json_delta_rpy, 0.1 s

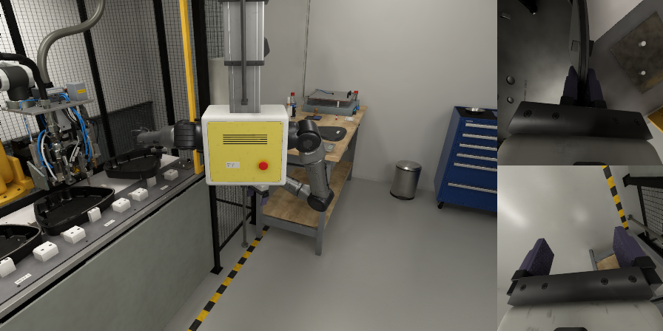R 310 -45 11, 0 14 -99, 73 67 9, 94. L 669 576 111, 45 25 -86, 28 -95 -12, 12. Base. Camera -1093 -39 837, 91 2 -41, 2 -100 -1

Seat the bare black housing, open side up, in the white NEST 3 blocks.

{"left": {"position": {"x": -8.4, "y": -1.6, "z": 0.1}, "rotation": {"roll": 0.7, "pitch": 0.2, "yaw": -3.3}, "grip": 0.00}}
